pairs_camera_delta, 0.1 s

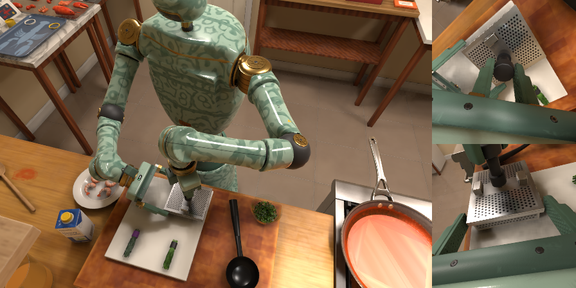R -135 155 811, 89 43 16, -26 76 -59, 110. L -81 125 750, -1 60 80, 42 73 -55, 28. Base. Camera 1740, 1 -61 -79

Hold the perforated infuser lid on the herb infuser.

R: position x=+1 y=+0 z=+0 rotation rx=+0.0 ry=+0.0 rz=+0.1 | L: position x=+0 y=+3 z=+2 grip=-28 | base forward=+0 left=+0 turn_left=+0.0
